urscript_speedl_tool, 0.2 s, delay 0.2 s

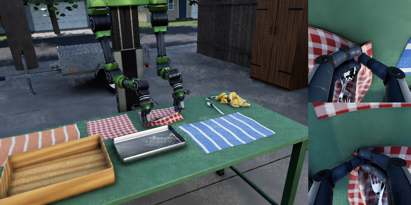R -77 659 1247, -2 100 3, -35 -4 94, 0, tips 0 -4 140, 12 7 143, -12 7 143. L 131 631 1335, 2 100 -5, 38 -5 -92, 0, tips 0 5 142, 12 -6 145, -12 -7 145. Base. Camera 673, -2 39 92, 100 5 0

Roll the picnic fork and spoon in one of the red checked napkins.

speedl(in_tool([0.001, 0.001, -0.013, 0.00, 0.00, 0.00]), a=5) # right
rq_move(255) # right
set_thumb([0.000, -0.002, 0.006]) # right
set_index([0.000, 0.001, 0.005]) # right
set_middle([0.000, -0.004, 0.002]) # right
speedl(in_tool([0.000, 0.000, 0.000, 0.00, 0.00, 0.00]), a=5) # left
rq_move(255) # left
set_thumb([0.000, 0.000, 0.000]) # left
set_index([0.000, 0.000, 0.000]) # left
set_middle([0.000, 0.000, 0.000]) # left
set_base([0.000, 0.000, 0.00])
